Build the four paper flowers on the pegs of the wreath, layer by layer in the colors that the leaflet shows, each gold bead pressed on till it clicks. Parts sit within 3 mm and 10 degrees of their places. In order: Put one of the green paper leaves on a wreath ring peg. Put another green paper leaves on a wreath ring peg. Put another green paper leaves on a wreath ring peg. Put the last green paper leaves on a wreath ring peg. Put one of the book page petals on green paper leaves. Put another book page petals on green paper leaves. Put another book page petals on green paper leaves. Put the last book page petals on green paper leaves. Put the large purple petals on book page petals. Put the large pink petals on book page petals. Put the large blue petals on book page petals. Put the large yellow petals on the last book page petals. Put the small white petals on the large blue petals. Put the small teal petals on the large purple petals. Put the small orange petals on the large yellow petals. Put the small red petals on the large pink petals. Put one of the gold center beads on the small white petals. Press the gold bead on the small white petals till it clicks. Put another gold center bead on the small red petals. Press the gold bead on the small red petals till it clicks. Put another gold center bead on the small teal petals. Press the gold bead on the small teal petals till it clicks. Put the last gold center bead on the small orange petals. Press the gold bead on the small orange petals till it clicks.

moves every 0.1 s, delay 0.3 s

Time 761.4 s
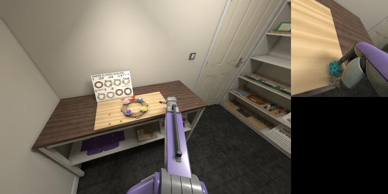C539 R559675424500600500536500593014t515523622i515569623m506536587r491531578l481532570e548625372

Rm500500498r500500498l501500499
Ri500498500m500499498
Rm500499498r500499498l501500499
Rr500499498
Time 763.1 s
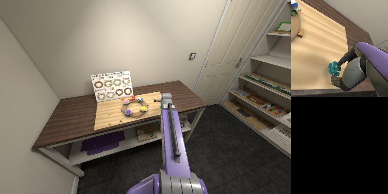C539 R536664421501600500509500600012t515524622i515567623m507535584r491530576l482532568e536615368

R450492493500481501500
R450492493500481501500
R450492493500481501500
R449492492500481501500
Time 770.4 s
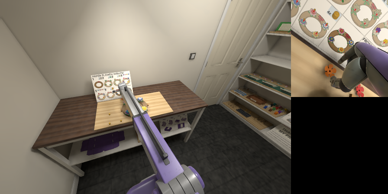C539 R435672463500600500473500596020t515520622i515575623m507536587r491532578l482533570e457622415

R501509499
R501506499
hold
hold
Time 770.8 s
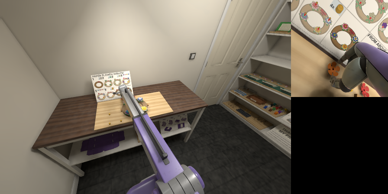C539 R435678463500600500473500596020t515520622i515575623m507536587r491532578l482533570e457627415

R501499500
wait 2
Rt500503500i500496500
Rt500504500i500495500
Rt500504500i500494500
Rt500504500i500494499
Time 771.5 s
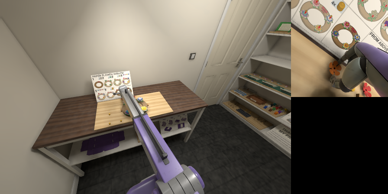C539 R435679464500600500473500596020t515520622i515575623m507536587r491532578l482533570e457628415

Rt500504500i501494499
hold
Rt500501500i500501500m500500499l500499500
Rm500500498r500499498l500499499
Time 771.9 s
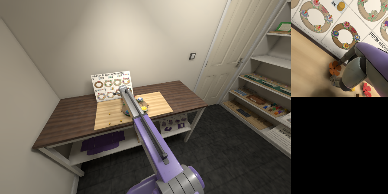C539 R435679464500600500473500596013t515524622i515567623m507536587r491532578l482533570e457628415

Rr500499497
Ri500499500m500499498l501500499
hold
hold
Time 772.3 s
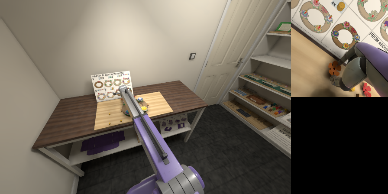C539 R435678464500600500473500596013t515524622i515568623m507536586r491531578l482532570e457628415

R501494499l501500500
R502487499
R505476496
R510470492500499500500
R520469485500497500500m500500499
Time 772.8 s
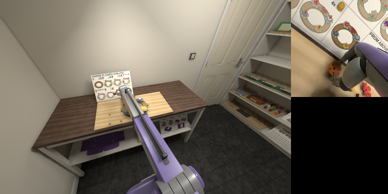C539 R435677464500600500473500596013t515524622i515568623m507535584r491531576l482531568e457626415

R531473478500495500500
R539480473500495500500
R542488469500494500500
R544492468500494500500
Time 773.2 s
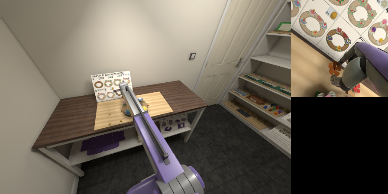C539 R440666459500600500471500596013t515524622i515568623m507535584r491531576l482531568e465616409

R542494469499494500500
R543494469499494500500
R543494469499494500500
R544494468499494500500
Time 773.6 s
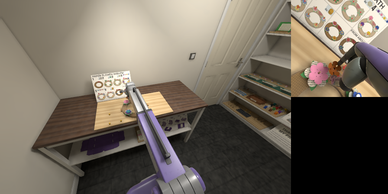C539 R457661447500600501463499593013t515524622i515568623m507535584r491531576l482531568e482613397

R544494468499494500500
R543494469500494500500
R542494470500494500500
R538495472499495499500
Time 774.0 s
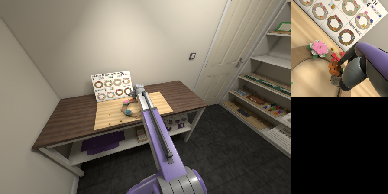C539 R474659434500600500455500589013t515524622i515568623m507535584r491531576l482531568e499612385

R532496477499496499500
R523497483499497500500
R516497489499498500500
R508498495
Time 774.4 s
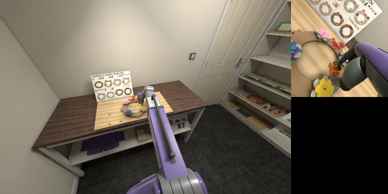C539 R490657422500600501449499586013t515524622i515568623m507535584r491531576l482531568e512611375

hold
hold
hold
hold
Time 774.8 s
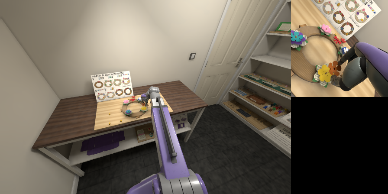C539 R495657419500600500446500584013t515524622i515568623m507535584r491531576l482531568e516610373

R501505500498500500500
R501510500497500500500
R501516501496500499500
R500519501496500499500
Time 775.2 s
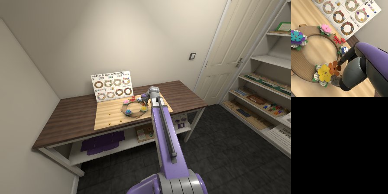C539 R495657419500600499447501584013t515524622i515568623m507535584r491531576l482531568e516610373

R500516501497500500500
R500510500
R501505499
R501504499
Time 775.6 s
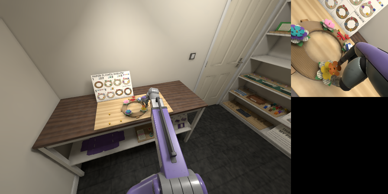C539 R495664419501600494447506584013t515524622i515568623m507535584r491531576l482531568e516615376

R501503500
R500503500
hold
hold
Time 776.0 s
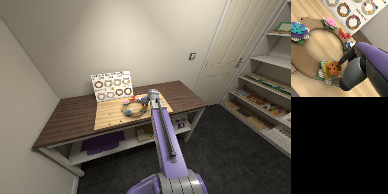C539 R495667419500600493447506584013t515524622i515568623m507535584r491531576l482531568e516617376

hold
R501501499
Rt500501500i500501500r500500501l501500500
R501501500t500499500r500500501l500500501
Ri500501500r500500499l499500500
